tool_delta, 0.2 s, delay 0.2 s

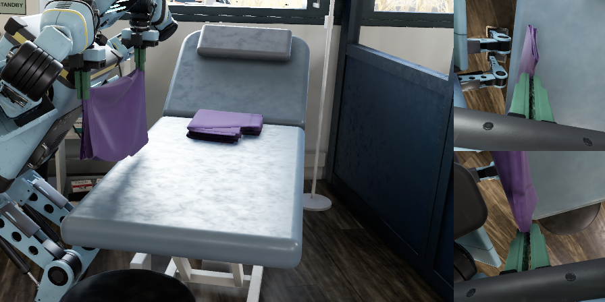R -357 346 1446, 0 100 -1, 98 0 -19, 5. L -271 347 1870, -1 100 1, 98 1 -19, 4. Base. Camera 1358, 1 32 95, 100 -4 0

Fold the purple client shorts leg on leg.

R500495502501500500502 L501494502500500500497 B500500500
